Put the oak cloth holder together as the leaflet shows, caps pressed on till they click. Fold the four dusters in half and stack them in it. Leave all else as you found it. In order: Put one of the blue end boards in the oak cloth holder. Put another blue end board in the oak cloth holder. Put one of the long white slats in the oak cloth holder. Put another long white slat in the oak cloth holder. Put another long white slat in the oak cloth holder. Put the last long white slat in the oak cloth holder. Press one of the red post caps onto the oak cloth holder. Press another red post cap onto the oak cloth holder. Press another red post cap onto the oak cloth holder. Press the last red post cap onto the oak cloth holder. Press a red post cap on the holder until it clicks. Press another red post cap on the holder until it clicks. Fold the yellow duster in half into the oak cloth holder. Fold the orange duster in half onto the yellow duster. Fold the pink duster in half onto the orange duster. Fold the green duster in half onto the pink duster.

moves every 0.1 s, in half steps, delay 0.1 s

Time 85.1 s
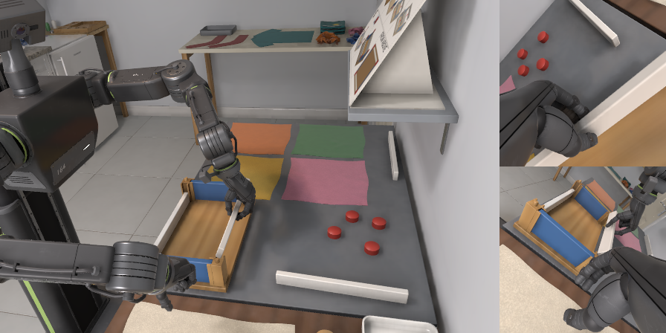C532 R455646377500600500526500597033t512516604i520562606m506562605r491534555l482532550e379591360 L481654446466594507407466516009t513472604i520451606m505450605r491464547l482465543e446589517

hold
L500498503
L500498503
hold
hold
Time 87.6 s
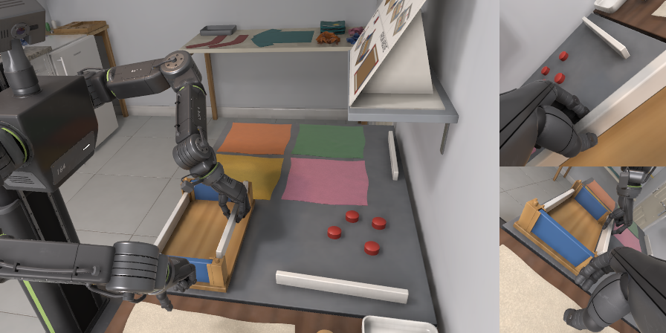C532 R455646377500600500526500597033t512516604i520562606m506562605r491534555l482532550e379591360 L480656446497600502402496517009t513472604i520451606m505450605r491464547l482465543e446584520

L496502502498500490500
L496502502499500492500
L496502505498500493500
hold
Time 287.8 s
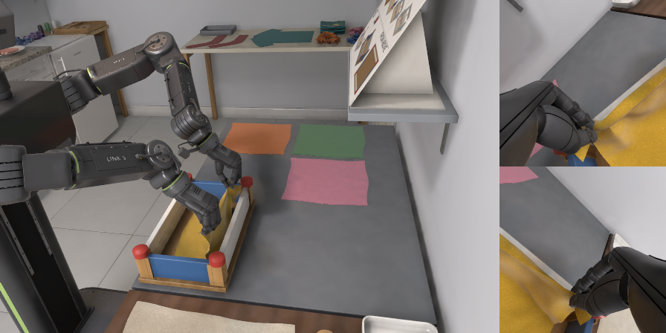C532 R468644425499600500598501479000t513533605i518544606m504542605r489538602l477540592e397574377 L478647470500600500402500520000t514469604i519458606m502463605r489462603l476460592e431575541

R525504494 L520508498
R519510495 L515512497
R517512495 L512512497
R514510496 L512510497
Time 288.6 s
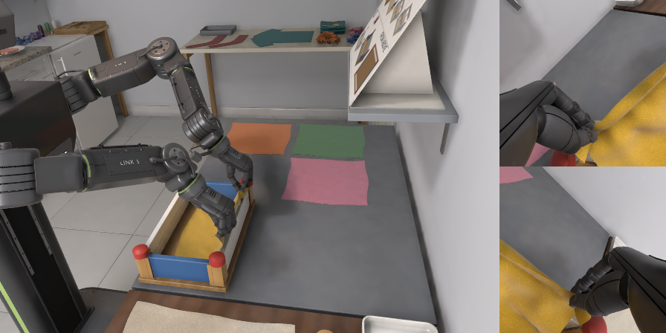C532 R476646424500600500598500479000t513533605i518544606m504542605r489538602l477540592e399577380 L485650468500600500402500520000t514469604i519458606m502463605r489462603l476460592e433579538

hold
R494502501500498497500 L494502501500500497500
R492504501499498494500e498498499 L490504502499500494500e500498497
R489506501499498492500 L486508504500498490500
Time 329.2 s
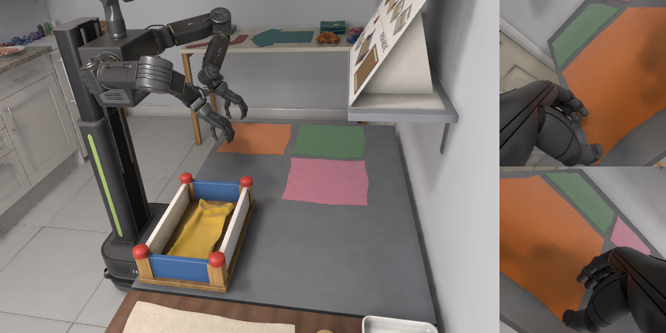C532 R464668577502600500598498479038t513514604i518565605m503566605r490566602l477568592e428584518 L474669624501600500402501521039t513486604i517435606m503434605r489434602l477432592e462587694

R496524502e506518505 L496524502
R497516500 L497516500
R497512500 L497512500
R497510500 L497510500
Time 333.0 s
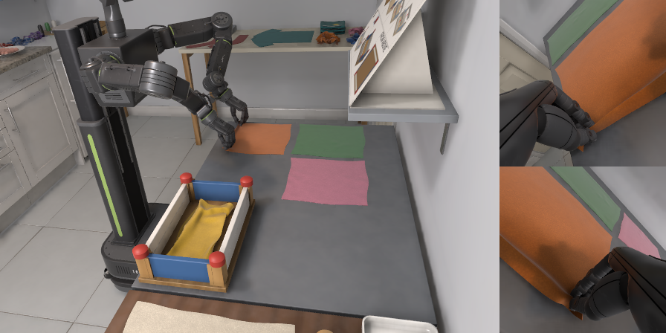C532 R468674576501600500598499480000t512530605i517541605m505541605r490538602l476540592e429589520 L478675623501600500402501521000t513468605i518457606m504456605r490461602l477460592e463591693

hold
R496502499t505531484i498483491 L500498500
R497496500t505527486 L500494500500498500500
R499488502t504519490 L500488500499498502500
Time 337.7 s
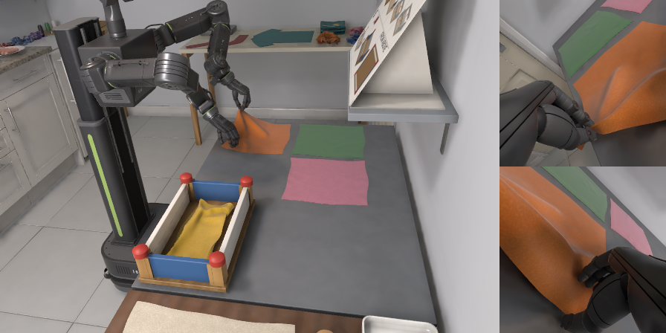C532 R468675582501600499591498458043t512510605i518566605m503568605r490566602l477567592e437587532 L481657623499600500402499520000t513467605i518457606m503456605r490461602l477460592e460579696

R503504497i500495500m500495500r500495500l500495500
R503504497t500500499i500495500m500495500r500495500l500495500
R503504497i500495500m500495500r500495500l500495500
R503502497i500495500m500495500r500494500l500495500
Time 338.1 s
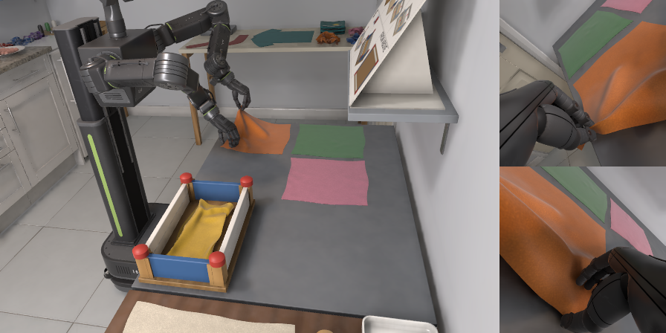C532 R469675582501600499591499458039t512511605i518560605m503564605r490560602l477562592e437587532 L481657623499600500402499520000t513467605i518457606m503456605r490461602l477460592e460579696

R503502497i500495500m500495500r500494500l500495500
R503502497i500495500m500495500r500494500l500495500
R503502497i500495500m500495500r500494500l500495500
R501502498i500495500m500495500r500494500l500495500
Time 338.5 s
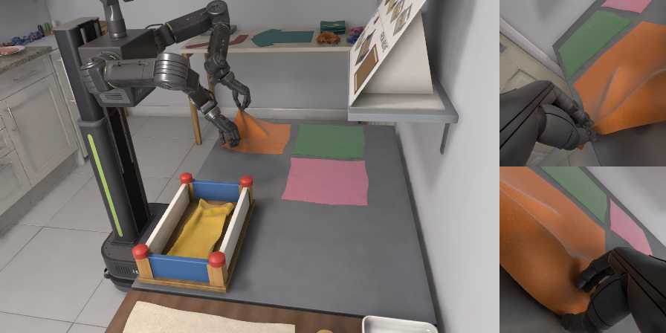C532 R470675582501600499591498458034t512511604i518555605m503559605r490553602l477556592e437587531 L482657623499600500402499520000t513467605i518457606m503456605r490461602l477460592e460579696

R501502498i500494500m500495500r500494500l500495500
R501502498i500494500m500495500r500494500l500495500
R501504498i500493500m500494500r500494500l500494500
R501504498i500493500m500494500r500494500l500494500
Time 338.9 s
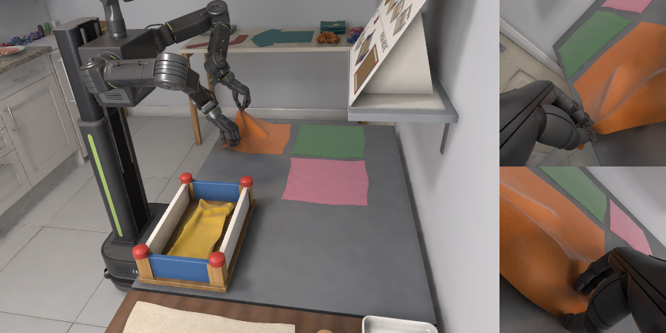C532 R471674581502600499591498458029t512511604i518551606m503554605r490546603l476550592e436587531 L482657623499600500402499520000t513467605i518457606m503456605r490461602l477460592e460579696

R501504498i500493499m500494499r500494499l501494500
R503504497i500498499m500494500l501494500
Rm500495500
Rm500495500
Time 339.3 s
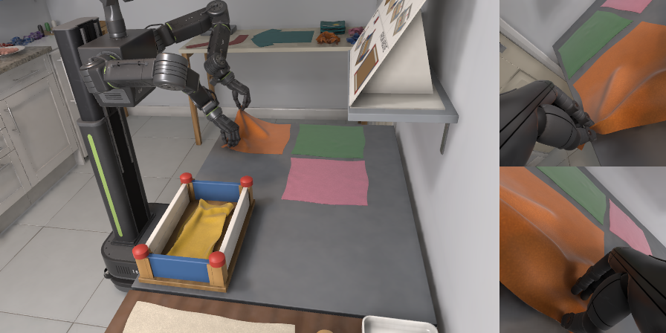C532 R472674581502600499591498458023t512511604i518546606m503547605r490539602l477543592e436587531 L481657623499600500402499520000t513467605i518457606m503456605r490461602l477460592e460579696

Rm500494500
Rt501512500i500496499m501498499r500501500l500501500
R497504500t502524496i499489496m501495497r500500501l500500499
Rt503533491i499483493m501491495r500499500l500499500
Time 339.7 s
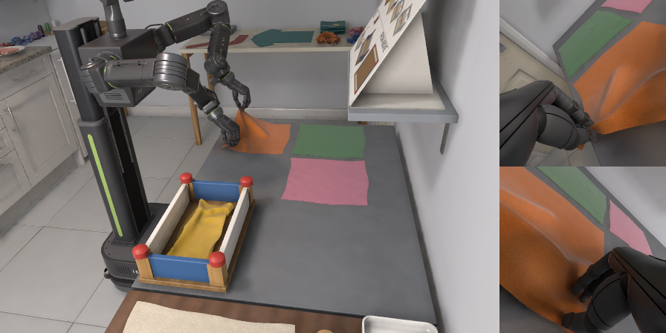C532 R473674581502600499591498458020t512512604i518546605m503545606r490539602l477540592e436587531 L482657623499600500402499520000t513467605i518457606m503456605r490461602l477460592e460579696

Rt503531489i499484493m501490496r500499500l500499500
hold
Ri500486494m501493498
Rt503524490i499485493m500492497
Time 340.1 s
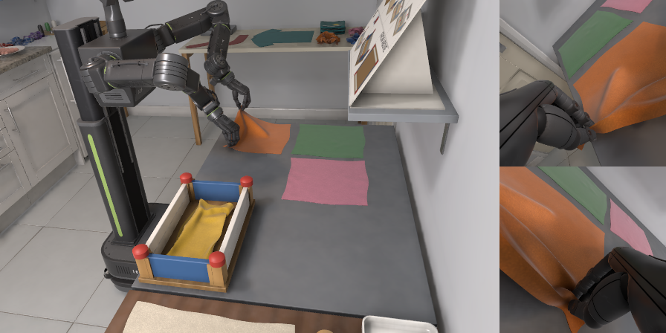C532 R472675581501600499591499458000t513527603i516539604m505539604r490538602l477540592e436587531 L482657623499600500402499520000t513467605i518457606m503456605r490461602l477460592e460579696

hold
R497498500t503526489i498485491m499492496
R498494499t503527489i498485492
R498488499502502501500
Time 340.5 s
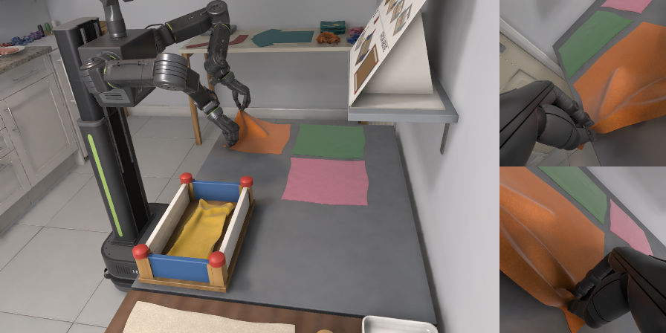C532 R472674581501600499591499458000t513527603i518538604m503537604r490538602l477540592e436587531 L482657623499600500402499520000t513467605i518457606m503456605r490461602l477460592e460579696

R498482499
R497476497502498501500t503527488e494480498
R497470497
R497464495500492500500
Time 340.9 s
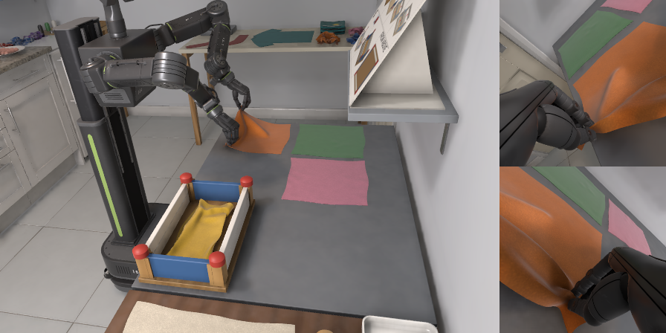C532 R472672580500600500591500458000t514528603i518540605m503537605r490538602l477540592e435585530 L482657623499600500402499520000t513467605i518457606m503456605r490461602l477460592e460579696

R498456493500490500500
R498454490500490500500
R496454489500490500500
R496458492500490500500
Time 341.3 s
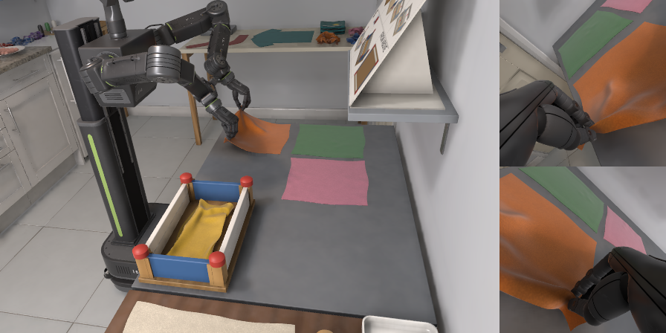C532 R472665579500600500593500463000t514528603i518540605m503538605r490538602l477540592e432579527 L482657623499600500402499520000t513467605i518457606m503456605r490461602l477460592e460579696

R497464495500490500500e483472486
R498472496e488478493
R498482496500496500500e491484495
R497490497
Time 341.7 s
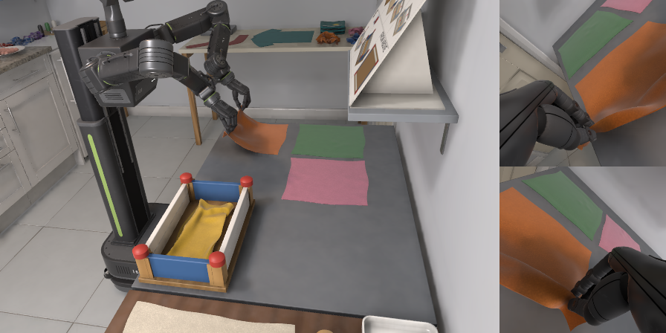C532 R472659578500600500595500468000t514528603i518540605m503538605r490538602l477540592e429574524 L482657623499600500402499520000t513467605i518457606m503456605r490461602l477460592e460579696

hold
hold
hold
R501486498 L500486500
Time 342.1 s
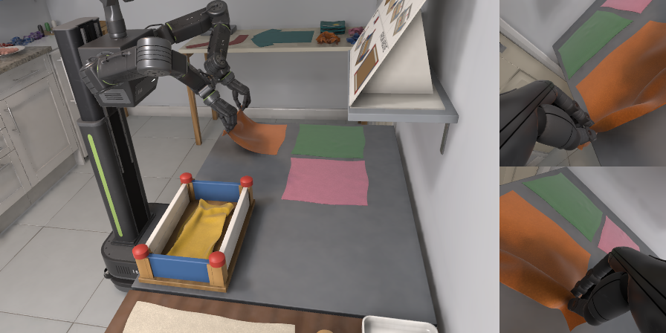C532 R472657578500600500595500469000t514528603i518540605m503538605r490538602l477540592e428573524 L482657623499600500402499520000t513467605i518457606m503456605r490461602l477460592e460579696

R505470497 L504470498500498500500e494478501
R511450496 L510448498501496498500e491468498
R513436493 L514432496501494498500e487460500
R513426493 L514424496501494498500e485458503
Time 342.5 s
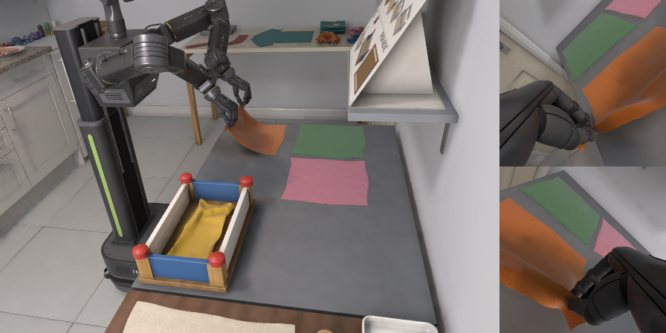C532 R473651577500600500595500469000t514528603i518540605m503538605r490538602l477540592e427571523 L483651622500600500402500519000t513467605i518457606m503456605r490461602l477460592e459576696

R513422493500498500500 L512420494500494500500e483458502
R509420495 L508420496500494500500e482460503
R505420497 L504420498500494500500e481460505
R500420497 L498420499
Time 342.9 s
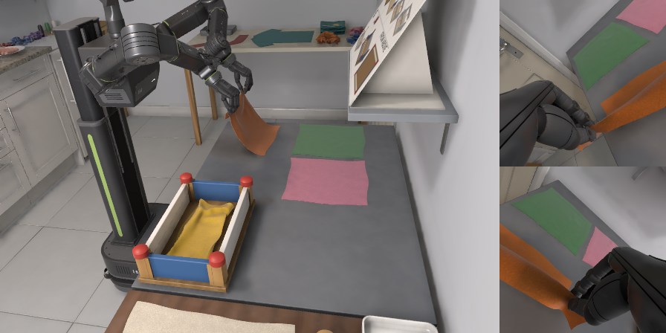C532 R476637576500600500595500470000t514528603i518540605m503538605r490538602l477540592e421563521 L485637622500600500401500515000t513467605i518457606m503456605r490461602l477460592e456569697

R494420498 L493418499501496498500e475452503
R489422501 L489420501e467444499
R484422500e470464499 L483420502500498500500e464444500
R480424502e463452508 L480420502500498500500e459442500
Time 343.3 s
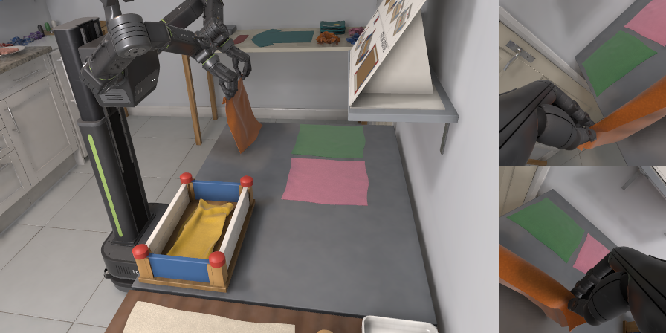C532 R475623576500600500595500470000t514528603i518540605m503538605r490538602l477540592e416557520 L484623622500600500401500513000t513467605i518457606m503456605r490461602l477460592e451560698

R479422504e458450510 L479422504e459446500
R479422504e461458507 L479422504500498500500e459450500
R479424504e460460509 L479424504e454450499
R480432502e462460513 L480430502500498500500e460458499
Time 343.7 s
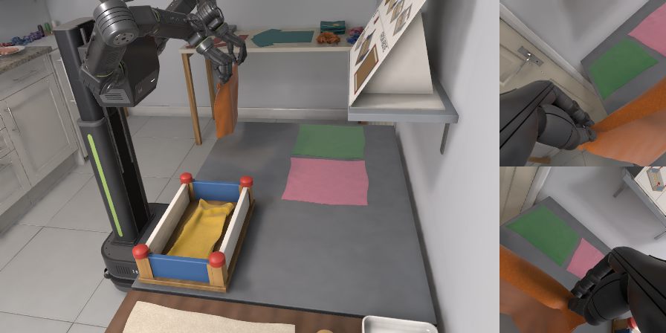C532 R471609576500600500595500470000t514528603i518540605m503538605r490538602l477540592e408549521 L481608622500600500401500512000t513467605i518457606m503456605r490461602l477460592e443550698

R483442502e466468511 L483440502500498500500
R486454502e477480507 L486452502
R492468501 L490466502500498500500
R494482501 L493482502
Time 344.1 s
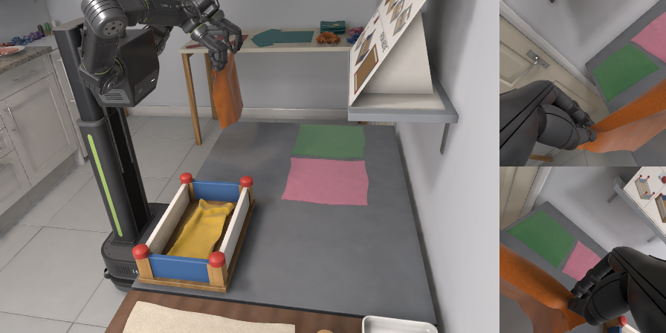C532 R469599576500600500595500470000t514528603i518540605m503538605r490538602l477540592e402543523 L478598623500600500401500510000t513467605i518457606m503456605r490461602l477460592e437544699

hold
hold
hold
hold
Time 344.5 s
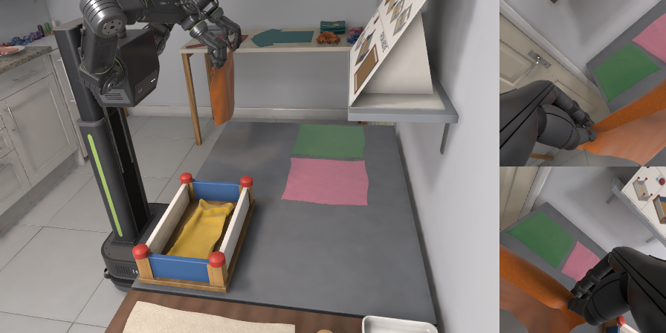C532 R469598576500600500595500470000t514528603i518540605m503538605r490538602l477540592e401542523 L478597623500600500400500510000t513467605i518457606m503456605r490461602l477460592e436544699

hold
hold
hold
hold
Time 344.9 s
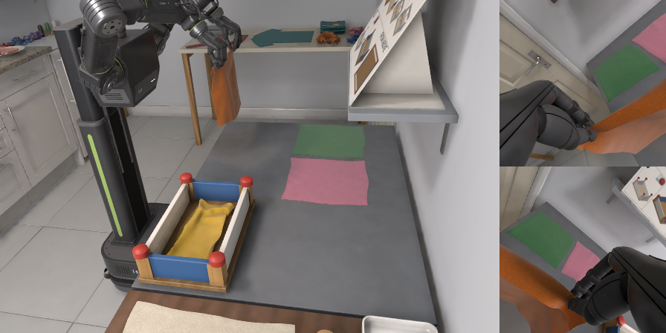C532 R468598576500600500595500470000t514528603i518540605m503538605r490538602l477540592e401542523 L478597623500600500400500510000t513467605i518457606m503456605r490461602l477460592e436544699

hold
hold
hold
hold
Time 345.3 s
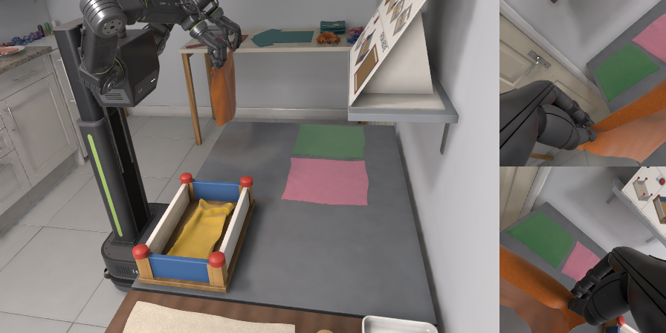C532 R469598576500600500595500470000t514528603i518540605m503538605r490538602l477540592e401542523 L478597623500600500400500510000t513467605i518457606m503456605r490461602l477460592e436544699

hold
hold
hold
hold
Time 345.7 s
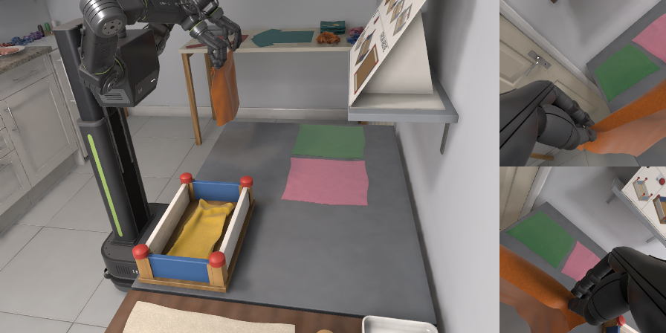C532 R469598576500600500595500470000t514528603i518540605m503538605r490538602l477540592e401542523 L478597623500600500400500510000t513467605i518457606m503456605r490461602l477460592e436544699

hold
hold
hold
hold
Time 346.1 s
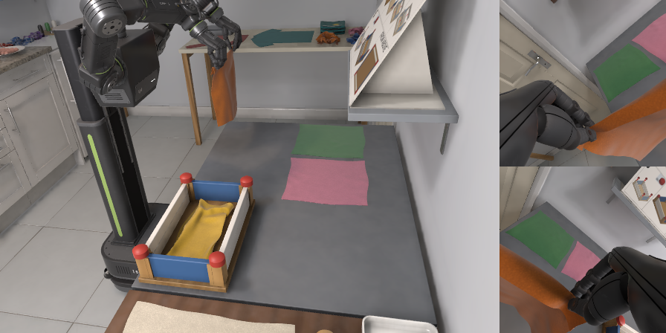C532 R469598576500600500595500470000t514528603i518540605m503538605r490538602l477540592e401542523 L478597623500600500400500510000t513467605i518457606m503456605r490461602l477460592e436544699

hold
hold
hold
hold
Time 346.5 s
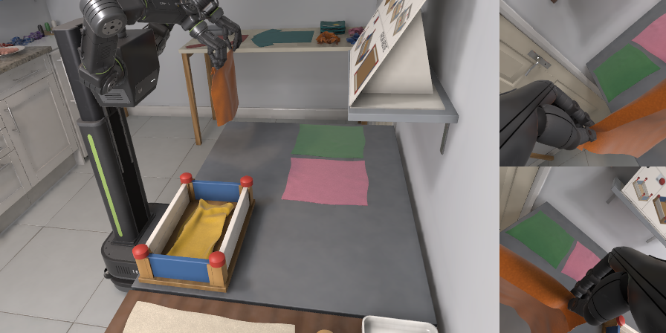C532 R469598576500600500595500470000t514528603i518540605m503538605r490538602l477540592e401542523 L478597623500600500400500510000t513467605i518457606m503456605r490461602l477460592e436544699

hold
hold
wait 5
B500497500
B500492500
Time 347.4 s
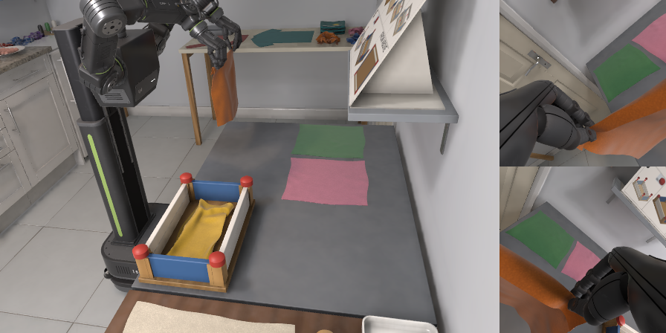C532 R469598576500600500595500470000t514528603i518540605m503538605r490538602l477540592e401542523 L478597623500600500400500510000t513467605i518457606m503456605r490461602l477460592e436544699

R497498497 B500484500
B500477500
B500470500
B500464500
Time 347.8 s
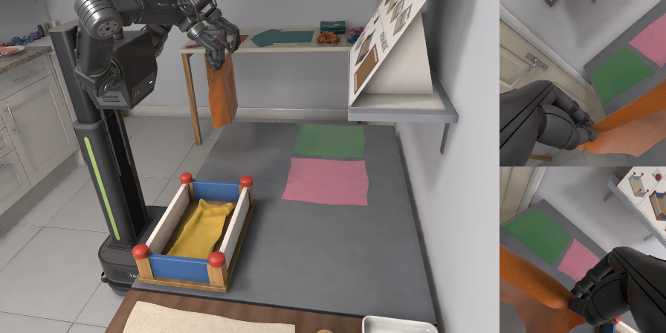C532 R467598569500600500595500470000t514528603i518540605m503538605r490538602l477540592e400542516 L476597615500600500400500510000t513467605i518457606m503456605r490461602l477460592e435543693

B499458500
B499453500
L497498497 B500448500
B500443500
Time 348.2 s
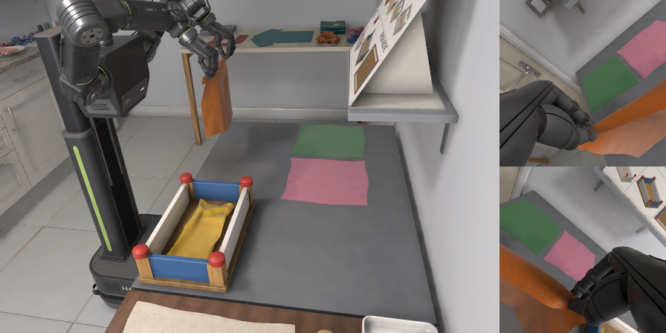C532 R462598550500600500595500470000t514528603i518540605m503538605r490538602l477540592e396542499 L472597597500600500400500510000t513467605i518457606m503456605r490461602l477460592e431544675

B499439500
B499436500
B500433500
B500431500
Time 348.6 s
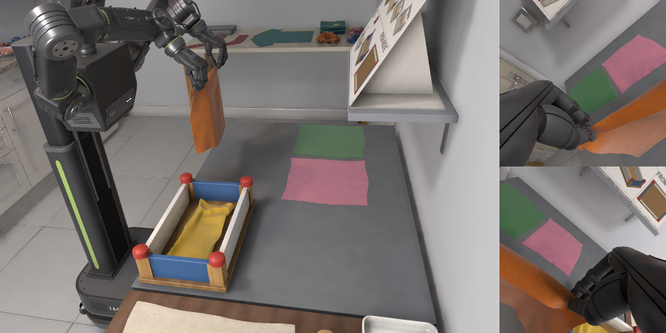C532 R457598523500600500595500470000t514528603i518540605m503538605r490538602l477540592e390542473 L466597570500600500400500510000t513467605i518457606m503456605r490461602l477460592e425544649

B499431500
B499431500
B499431500
B500432500
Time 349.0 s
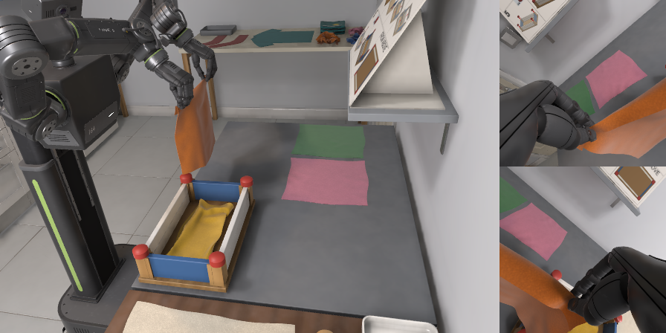C532 R451598497500600500595500470000t514528603i518540605m503538605r490538602l477540592e383542443 L460597543500600500400500510000t513467605i518457606m503456605r490461602l477460592e419544619

B500434500
B499437500
B499441499
B500445499
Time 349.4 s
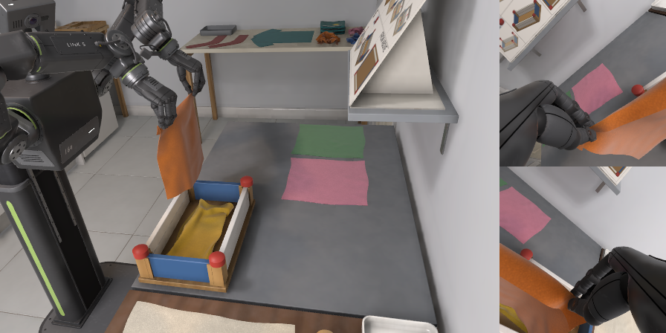C532 R444598468500600500595500470000t514528603i518540605m503538605r490538602l477540592e377542414 L454597514500600500400500510000t513467605i518457606m503456605r490461602l477460592e412544591

B500449500
B500454501
B500460500
B499466500
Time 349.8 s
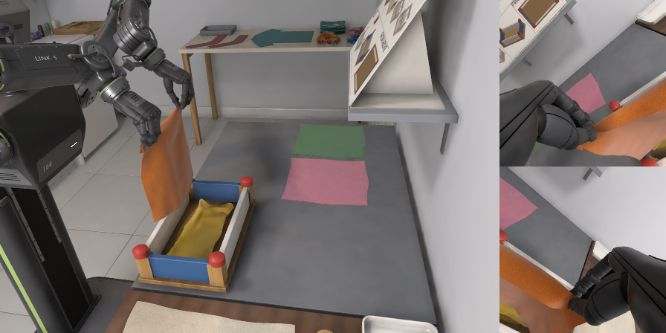C532 R439598445500600500595500470000t514528603i518540605m503538605r490538602l477540592e372542392 L449597492500600500400500510000t513467605i518457606m503456605r490461602l477460592e407544569

B499472500
B500479500
B500487500
B500494500
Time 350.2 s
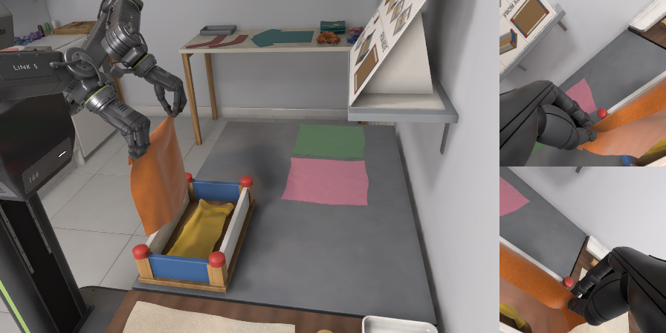C532 R436598433500600500595500470000t514528603i518540605m503538605r490538602l477540592e369542380 L446597479500600500400500510000t513467605i518457606m503456605r490461602l477460592e404544556

hold
hold
hold
hold
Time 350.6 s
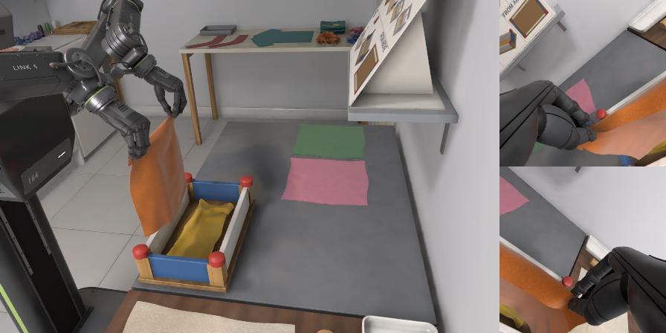C532 R436598432500600500595500470000t514528603i518540605m503538605r490538602l477540592e369542378 L446597479500600500400500510000t513467605i518457606m503456605r490461602l477460592e404544555

hold
hold
hold
hold
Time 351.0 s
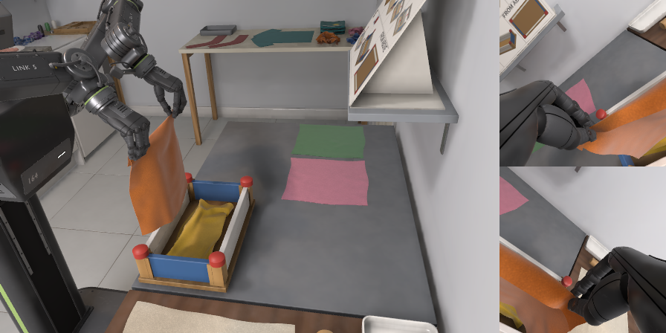C532 R436598432500600500595500470000t514528603i518540605m503538605r490538602l477540592e369542378 L446597478500600500400500510000t513467605i518457606m503456605r490461602l477460592e404544555

hold
hold
hold
hold
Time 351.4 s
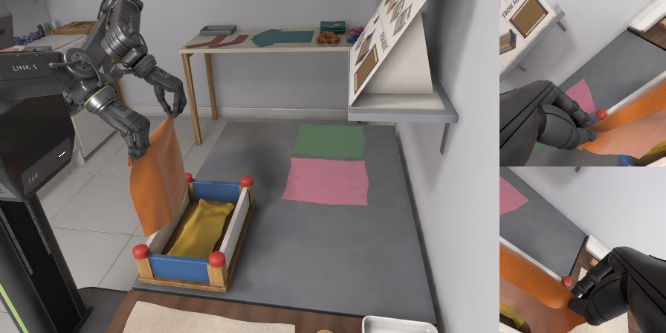C532 R436598432500600500595500470000t514528603i518540605m503538605r490538602l477540592e369542378 L446597478500600500400500510000t513467605i518457606m503456605r490461602l477460592e404544555

hold
R503502500500498500500 L502500501
R508504499500494500500 L507504501
R517508498500490500500 L507514501
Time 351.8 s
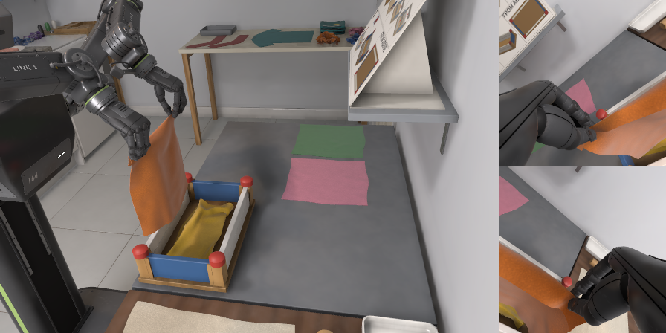C532 R437598432500600500595500470000t514528603i518540605m503538605r490538602l477540592e369542378 L446597478500600500400500510000t513467605i518457606m503456605r490461602l477460592e404544555

R520510498500488500500 L504526501
R517518498500490500500 L497534503
R511526499501492498500 L493538502
R504532501 L492538501
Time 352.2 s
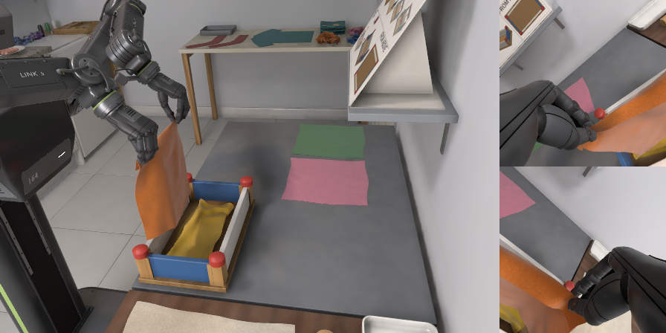C532 R440601432500600500597500477000t514528603i518540605m503538605r490538602l477540592e371544377 L447602479500600500400500510000t513467605i518457606m503456605r490461602l477460592e406545555

R496536502 L492536501
R493538502 L492536501
R493540502 L493536502e508504493
R493540502 L494532501
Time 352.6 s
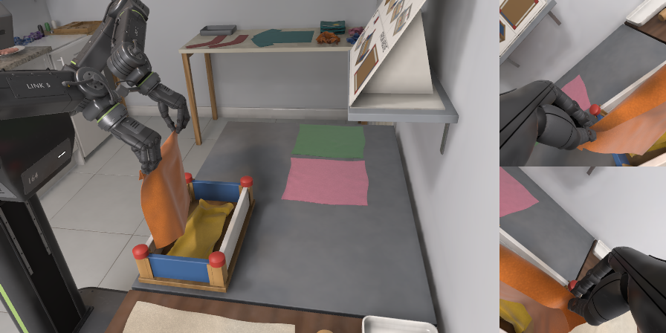C532 R440608432500600500598500478000t514528603i518540605m503538605r490538602l477540592e373547376 L446609479500600500400500510000t513467605i518457606m503456605r490461602l477460592e408547554

R493538502500498500500e510506503 L497524500
R494532501 L502520501
R496526499500500500500 L507520501
R498522499500502500500 L511518499500502500500
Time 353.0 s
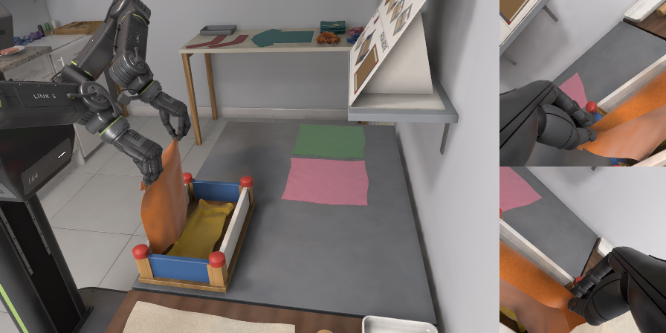C532 R440614432500600500598500479000t514528603i518540605m503538605r490538602l477540592e375548376 L446614479500600500400500510000t513467605i518457606m503456605r490461602l477460592e409547553

R503522500 L515518497
R508522499 L518516497
R512522497500502500500 L518516497
R515520497 L521516496500502500500
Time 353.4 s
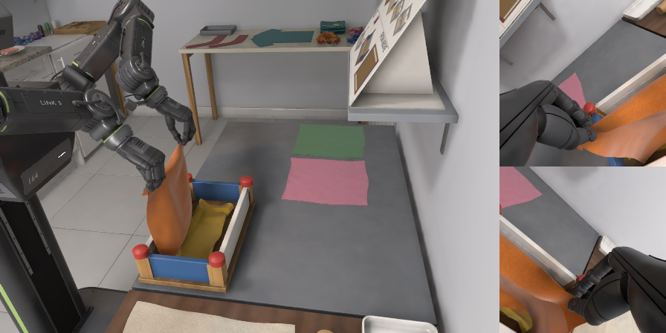C532 R441618432500600500597500478000t514529603i518540605m503538605r490538602l477540592e377549377 L449617478500600500401500511000t513467605i518457606m503456605r490461602l477460592e411549552

R517520495500502500500 L521518496
R518520497 L521520496
R519524495498502499500 L521522496
R519524495 L522522495500502500500
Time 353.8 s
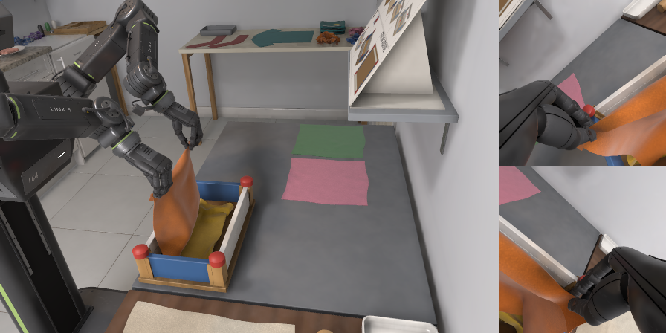C532 R444622431500600500597500477000t514529603i518540605m503538605r490538602l477540592e380552377 L454621477500600500401500512000t513467605i518457606m503456605r490461602l477460592e414551551

R519524495500502500500 L522522495
R519522495501502498500 L521520496
R515520497 L515516497500502497500
R511514499500502500500 L511512499
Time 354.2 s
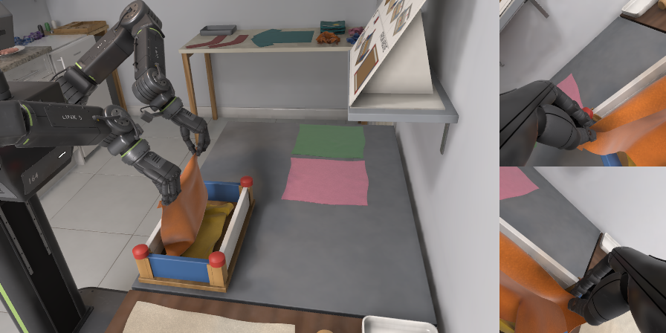C532 R448627430500600500597500475000t514529603i518540605m503538605r490538602l477540592e383554378 L458625477499600500401499513000t513467605i518457606m503456605r490461602l477460592e417554549

R507508498500502500500e508502509 L507508498
R503504500 L503504500
hold
hold
